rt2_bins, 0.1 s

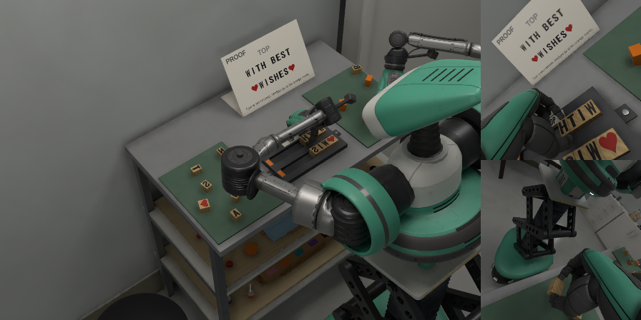R 366 -273 909, 0 -1 -100, -64 77 0, 12, tips 15 27 124, 15 65 126, 6 44 65, -9 40 58, -21 40 52. L 478 -25 881, 0 0 -100, -100 2 0, 17, tips 16 -25 125, 16 -68 125, 7 -45 63, -10 -43 56, -22 -42 51. Base. Camera -522 901 2315, 55 -38 -75, -61 -79 -5

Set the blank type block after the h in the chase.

0 134 142 130 128 128 99 255 128 128 128 128 128 128 128 128 128 128 128 128 128 128 128 128 128 134 128 128 128 179 128 131 128 128 125 128 128 128 130 128 129 130 128 129 129 128 128 128
